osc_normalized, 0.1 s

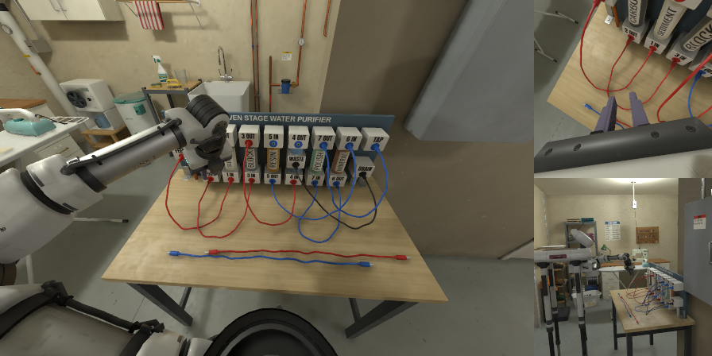R 664 196 257, 33 28 -90, 65 -76 1, 23. Base. Camera 254 4 595, 76 3 -65, 5 -100 0

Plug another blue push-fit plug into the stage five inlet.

[-0.080, 0.063, -0.074, 0.000, 0.005, 0.108, 0.58, 0.000, 0.000, 0.000]
